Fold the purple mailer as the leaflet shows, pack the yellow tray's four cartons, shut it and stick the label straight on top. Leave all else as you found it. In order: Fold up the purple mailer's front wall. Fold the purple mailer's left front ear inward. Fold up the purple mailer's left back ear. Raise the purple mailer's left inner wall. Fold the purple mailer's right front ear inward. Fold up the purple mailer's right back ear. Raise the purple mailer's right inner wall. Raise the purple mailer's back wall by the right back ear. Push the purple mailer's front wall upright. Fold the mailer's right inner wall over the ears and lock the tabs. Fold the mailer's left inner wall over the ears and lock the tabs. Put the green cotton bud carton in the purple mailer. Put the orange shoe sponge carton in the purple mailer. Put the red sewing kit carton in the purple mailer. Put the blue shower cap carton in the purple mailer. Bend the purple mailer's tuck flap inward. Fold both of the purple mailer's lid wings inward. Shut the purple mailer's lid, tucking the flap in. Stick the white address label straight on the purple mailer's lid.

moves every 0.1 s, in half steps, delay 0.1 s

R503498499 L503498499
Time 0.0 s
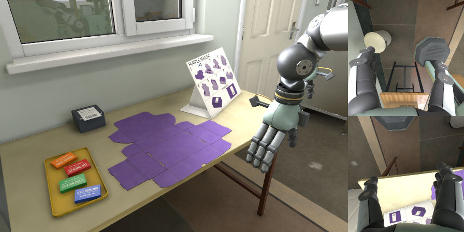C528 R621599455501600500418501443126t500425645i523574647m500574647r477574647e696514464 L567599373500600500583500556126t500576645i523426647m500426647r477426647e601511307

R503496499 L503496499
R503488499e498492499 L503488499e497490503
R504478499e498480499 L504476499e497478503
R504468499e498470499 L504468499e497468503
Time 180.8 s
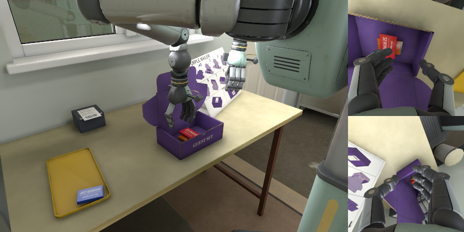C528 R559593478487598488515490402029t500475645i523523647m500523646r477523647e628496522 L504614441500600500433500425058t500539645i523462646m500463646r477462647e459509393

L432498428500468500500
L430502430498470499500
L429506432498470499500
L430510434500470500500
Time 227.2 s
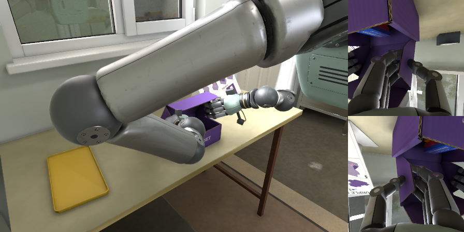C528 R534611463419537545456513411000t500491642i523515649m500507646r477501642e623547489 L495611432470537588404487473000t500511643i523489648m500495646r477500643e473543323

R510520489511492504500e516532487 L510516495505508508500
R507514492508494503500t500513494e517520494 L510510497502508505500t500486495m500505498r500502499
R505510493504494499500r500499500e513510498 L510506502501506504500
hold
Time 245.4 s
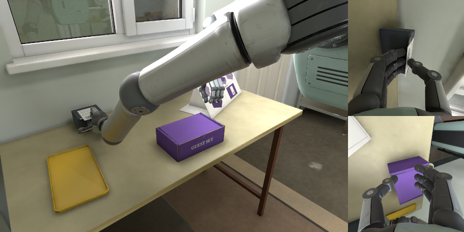C528 R538607478505593463554466423036t500472645i523527647m500526647r477527647e601500486 L410626472441521578488402517003t500512645i523491647m500491647r477489646e484557372

Rt500506498i500496499m500496499r500497499 Li500504500r500504500
Rt500501500i500498500m500499500r500499500 Lr500504500
Rt500499500i500499500r500499500 L503496499t500494498i500501499m500501499r500500499
Lt500490496i500502498m500503498r500501498
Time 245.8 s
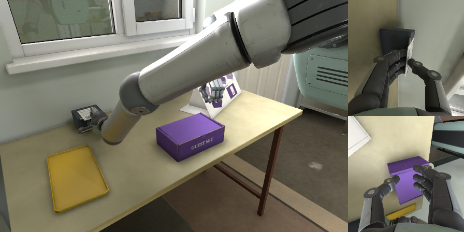C528 R538607478505593463554466423029t500477644i523524646m500523646r477524646e601500486 L410626472441521578488402517000t500513645i523495647m500495647r477494646e484557372

Lt500487495i500504498m500504498r500502498
hold
hold
Lm500506497
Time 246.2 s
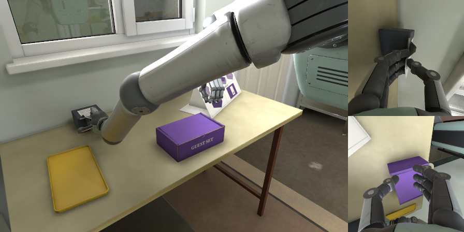C528 R538607478505593463554466423031t500475644i523524646m500524647r477524646e601500486 L410626472441521578488402516000t500509644i523498645m500494647r477495645e484557372

Lm500507497r500501500
Rm500499500
R503498499501496503500t500501500 L506494496t500491496
R503498499502492505500t500499500 L507488494
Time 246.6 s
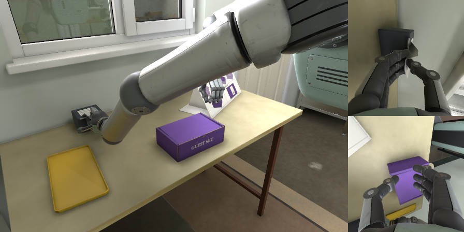C528 R538607478505593463554466423031t500475644i523524646m500524647r477524646e601500486 L410626472441520578488402516000t500508644i523499645m500494646r477496644e484557372

R502498501505484510500t500500501 L507476492498500499500m500508497r500501500
R502496501508476514500t500503500i500498500m500498500r500498500e507502505 L510462489497500497500m500509496
R503496499509472516500t500501500i500499500r500499500 L511448487490500492500t500494497i500501499m500511495
R503498499508470518500t500501500m500499500 L508442490481500487500e453410470
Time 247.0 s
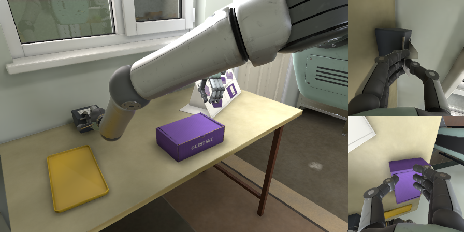C528 R538607479503594466565473429030t500475645i523523646m500523646r477524646e603499487 L410622471441522578486403518000t500506644i523499645m500493647r477497644e478550368

R503498503510470519500t500504499i500498500m500498500r500498500 L507440492476502483500
R503498503510470519500t500501500i500499500r500499500e518496509 L512440491473502482500i500501500
R502500501508470518500i500501500m500500501r500501500 L523448478473500482500
R502498501508470518500t500503500i500499500m500498500r500499500 L536456464475500482500
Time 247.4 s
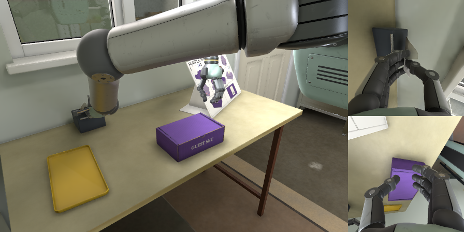C528 R538607479497596473583487445025t500478644i523522646m500521646r477522646e607497489 L412610469446541573475409533000t500506644i523500644m500493647r477497644e469530359

R501498503508470518500t500501500e520502509 L551466446476502483500
R501498503508470518500t500499500i500501500m500499499r500501500 L563474433476502483500
R502498501508470518500t500503499i500499500m500497499r500499500 L568480429478500485500
R501496503510470521500t500501500m500498500e524506511 L570480430480500486500
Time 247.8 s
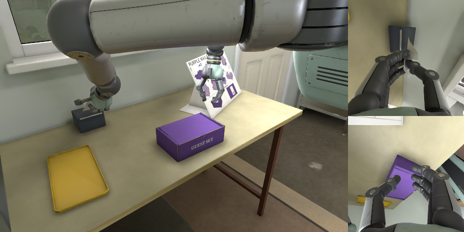C528 R537607479490597477594502466023t500478644i523521646m500519646r477522646e611497490 L422603458453561564464420549000t500506644i523500644m500493647r477497644e465517347

R504500501508470518500t500504500i500496500m500498500r500496500 L570482430478502484500
R503500503508470518500t500503501i500496501m500498501 L570480430478500484500e500470464
R501498503510470519500i500496500r500496500 L570482430478500485500e501470473
R502498501508470518500t500500501i500499500m500499500r500500501e526512511 L570482430478500485500t500495498m500512494e505474474
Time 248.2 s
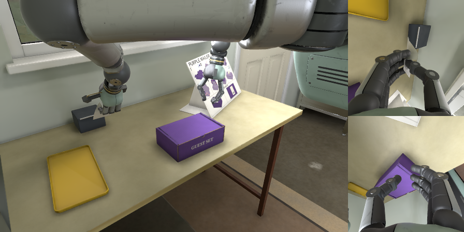C528 R537607480481596480598517489018t500481644i523519647m500517646r477519646e616496493 L438599443461575554456433560000t500506644i523500644m500493647r477497644e465510335

R503500503508470518500t500504499i500498499m500497499r500498500 L570484430478500484500e504478478
R503500503508470518500t500502500i500498500m500497500 L570484436480500486500
R503498503508470518500t500503500i500496500r500495500e524510509 L575488459483500489500
R501498503508470518500t500503499i500499500m500499500r500498500 L577490492488500491500
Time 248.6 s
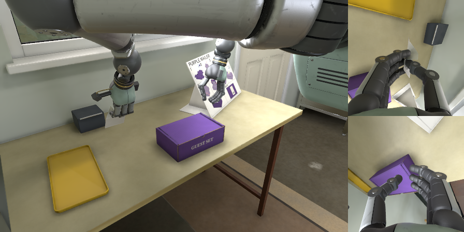C528 R537607481472594481594530513013t500483645i523517646m500515646r477517646e622498495 L453596428470586542450448570000t500506644i523501644m500493647r477497644e466506328

R502500505508470520500t500500501r500500501e523518508 L581496523
R502502505508470518500t500502500i500497500m500498500r500498500e526524510 L585502546496500499500
R503500503508472518500i500499500m500499500r500499500 L586502555
R504500501508472518500t500501500i500501500 L588500558
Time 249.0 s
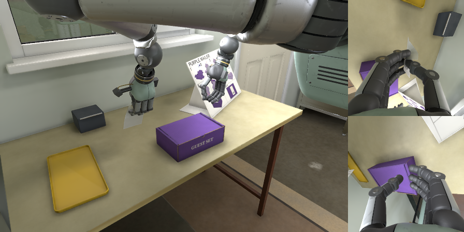C528 R536607481464591479584541536011t500485645i523515646m500513646r477515647e628501497 L471595431473589537448454572000t500506644i523501644m500493647r477497644e466502340

R502498501507476515500t500501500i500498500m500499500r500498500 L586500555
R502498501505484510500t500504498m500498499r500497499 L585500554
R503498499502492505500t500501500i500501500m500499500r500499500 L585500554
R501498498501496503500t500499500i500499500r500499500 L585500554e539496604
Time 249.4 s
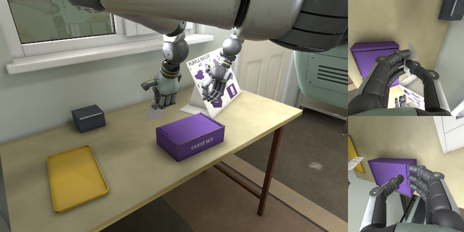C528 R536607482458588477571548552007t500487645i523513646m500512646r477513647e632502497 L489595444473589537448455573000t500506644i523501644m500493647r477497644e469501363

Rt500499501 L581500551e545494597
L581498553
L568500542
L547500528m500513494
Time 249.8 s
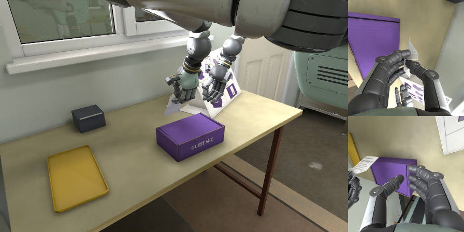C528 R536607482458587476569548553007t500487645i523512646m500512647r477512647e632502498 L508596457474589537448455573000t500506644i523501644m500493647r477497644e478500385

L525498513
L508498503
hold
hold
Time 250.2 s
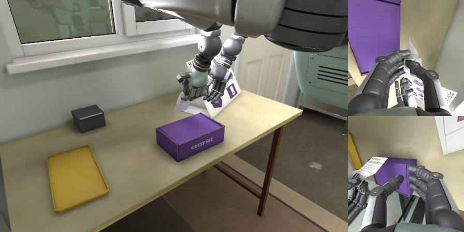C528 R536607482458587476569548553007t500487645i523512646m500512647r477512647e632502498 L514596461474589536448455573000t500506644i523501644m500493647r477497644e483500392

hold
Lt500496499m500513493
hold
L499498496
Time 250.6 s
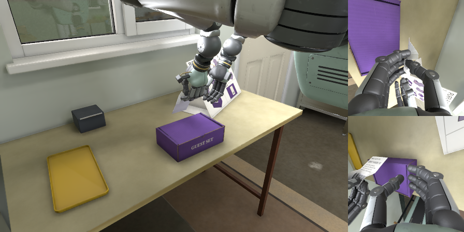C528 R536607482458587476569548553007t500487645i523512646m500512647r477512647e632502498 L514596461474589537448455573000t500507644i523501644m500493647r477497644e483500391

hold
hold
hold
L504502495
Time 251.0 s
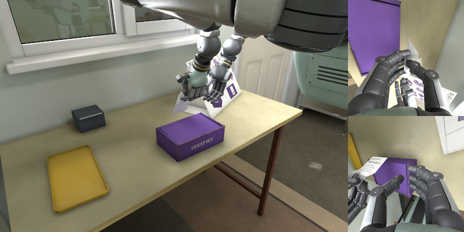C528 R536607482458587476570548553007t500487645i523512646m500512647r477512647e632502498 L514596461474589537448455573000t500507644i523501644m500494647r477497644e482500391

L508508490502500501500
L515518482503500499500
L519524477
L520526473503498499500
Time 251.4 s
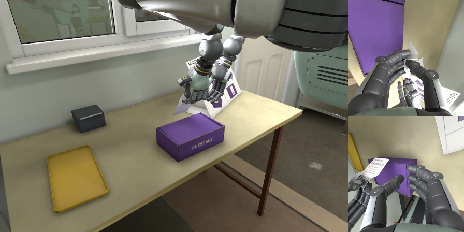C528 R536607482458587476569548553007t500487645i523512646m500512647r477512647e632502498 L516599458474589537448455572000t500507644i523501644m500494647r477497644e482502391

L521528471506498502500
L522532468509500505500
L524532468512500507500t500495498m500514493r500501500
L522534468514500507500
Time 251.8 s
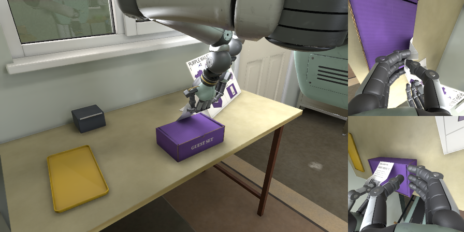C528 R536607482458587476569548553007t500487645i523512646m500512647r477512647e632502498 L521606452472586541448450569000t500507644i523501644m500494647r477497644e483507393

L521534471512500509500e522528527
L520532475510500508500e522530527
L514530480509500505500e517532517
L509526486507500505500e512528515
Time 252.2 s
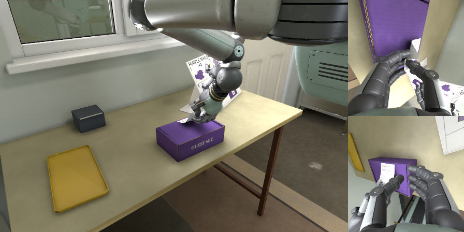C528 R536607482458587476569548553007t500487645i523512646m500512647r477512647e632502498 L525613447467581549451441565000t500507644i523501644m500494647r477498644e487514399

L505516491505500504500e509518512
hold
hold
hold
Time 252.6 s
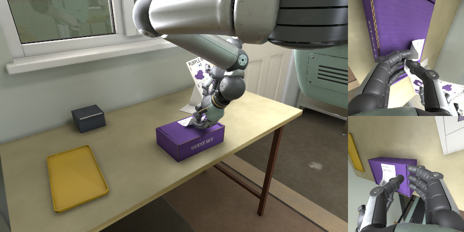C528 R536607482458587476569548553007t500487645i523512646m500512647r477512647e632502498 L526616445465579551452438563000t500507644i523501644m500494647r477498644e490518401

hold
R495502492 L503500497
R489506483 L504500495
R480510473 L505500493e505498504
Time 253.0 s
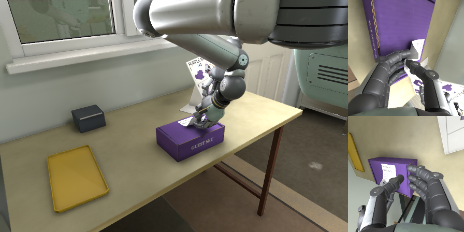C528 R535608481458587476569548553007t500487645i523512646m500512647r477512647e632502497 L526617445465579551452439563000t500507644i523501644m500494647r477498644e490518401

R474512467 L505500491e507488511
R471514464 L506500489e510486512
R471512464 L505500491e511486510
R477510470 L505500491
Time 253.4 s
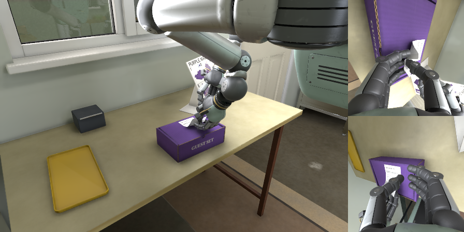C528 R530611474458587476570548553007t500487645i523512646m500512647r477512647e626505496 L527617444465579551452438563000t500507644i523501644m500494647r477498644e492516404

R485506482
R495502492 L504500495
hold
R501498498
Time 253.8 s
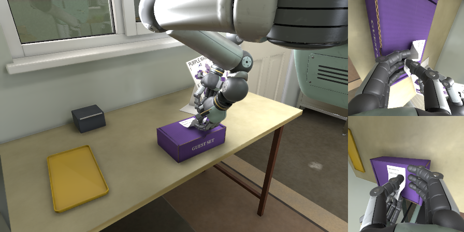C528 R527612471458587476570548553007t500487645i523512646m500512647r477512647e621507495 L527617443465579551452439563000t500507644i523501644m500494647r477498644e493515405

hold
hold
hold
R491500488 Lt500488494i500504498m500517491r500504498
R479502475500502500500 Lt500479488i500509495m500522488r500509495
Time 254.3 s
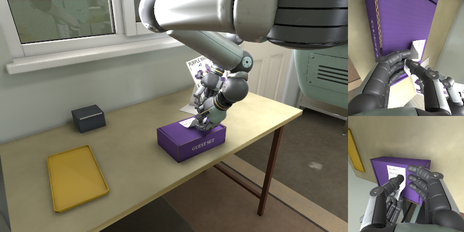C528 R527612471458587476570548553007t500487645i523512646m500512647r477512647e621507495 L527617443465579551452439563000t500507644i523501644m500494647r477498644e494516405

R463504457 Lt500478487i500509495m500523487
R452506446 Lt500479488
R452510446 Li500503499m500525486r500502499
R464514459 Lt500481489
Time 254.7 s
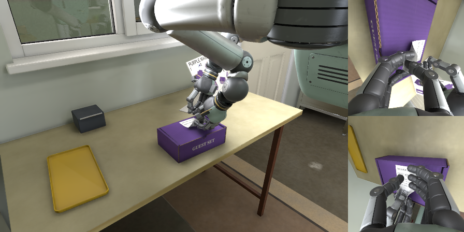C528 R518614461458587476570548553007t500487645i523512646m500512647r477512647e613509493 L527617443465579551452439563000t500504643i523509640m500492647r477506640e494516405

R479516475
R493520491 Lm500526485r500501500
R501520496
R503520499
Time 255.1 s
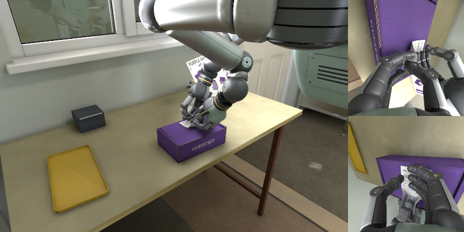C528 R514618457458587476570548553007t500487645i523512646m500512647r477512647e607513490 L527617443465579551452439563000t500504643i523510640m500492647r477507640e494516405

R503516499
R501514498r500504502 Lt500486493m500520490
Rm500502501r500506503 Lt500495498m500508497
R501510496r500508504 Lt500501500m500499500r500499500
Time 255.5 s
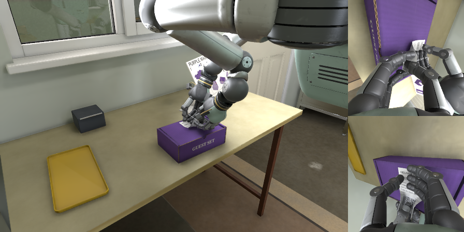C528 R514620457457587476570548553005t500487645i523511646m500509646r477507644e606514490 L527617443465579551452438563000t500504643i523510640m500492647r477507640e493516405

Rm500504502r500509504 Li500499500
Ri500502501m500505502r500510504 Lt500501499i500498500r500498500
Rr500511504 Lm500500499r500498500
Rm500506502r500512505 Lt500503500i500496501m500498499r500496501
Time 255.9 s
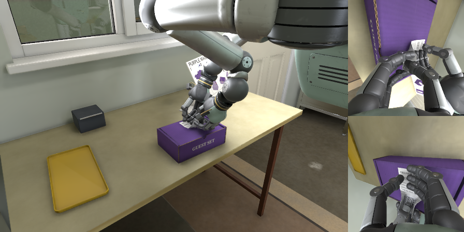C528 R514620457457587476570548553005t500487645i523511646m500509646r477507645e606515490 L527617443465579551452438563000t500505643i523509639m500490648r477506640e493516405

Rr500513505 Lt500508501i500488503m500494499r500489503
Ri500503501m500507502r500514505 Lt500512501i500482505m500491498r500483505
Rr500515505 Lt500510501i500480505m500491498r500483505
Rm500507503 Lt500507501i500485504m500493498r500488504
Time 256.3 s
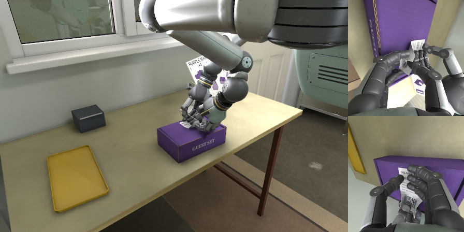C528 R513620457457587476570549552006t500487645i523512646m500510646r477508645e606514490 L527617444465579551452438563012t500513644i523496643m500483647r477494643e493516405

Ri500502501r500516505 Li500491502r500493502
Rm500507503r500517506 Li500495502r500496501
L505496493i500497501m500498499
Ri500501501r500518505 L505496491t500501500
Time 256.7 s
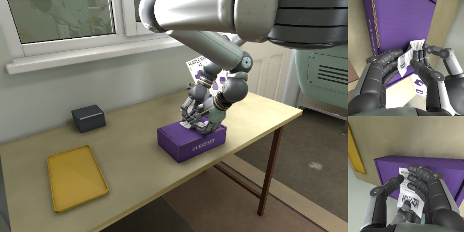C528 R513619457457587476570549552007t500487645i523513647m500511646r477509646e606514490 L527617444465579551452438563020t500518645i523484646m500479646r477484646e493516405

Rr500518505 L506498489m500500499
L509498488
Rr500519505 L509498486m500501500e510494508
Rm500507502r500519505 L509496486e514488509
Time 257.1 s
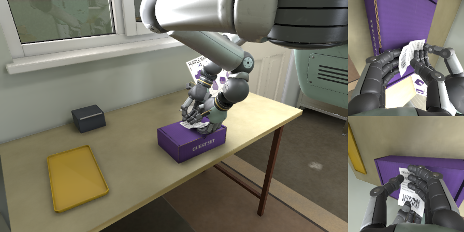C528 R513619457458587476570549552007t500487645i523512647m500512647r477510646e606514490 L528617443465579551452438563020t500518645i523483647m500481646r477484646e494516405

Rr500519505 L507496488e514484509
Rr500520505 L507496488m500499500e512482513
L507496488e510488508
Ri500500499r500520505
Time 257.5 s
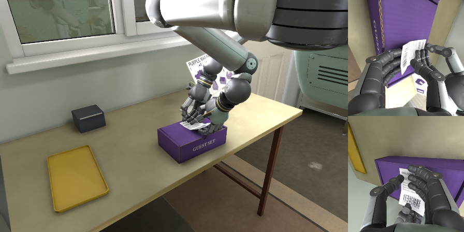C528 R513619457457587476570549552008t500487645i523512647m500512646r477511646e606514490 L529617441465579551452438563019t500518645i523483647m500481646r477484646e497513408

Lm500501500
L500500500m500502500
hold
hold
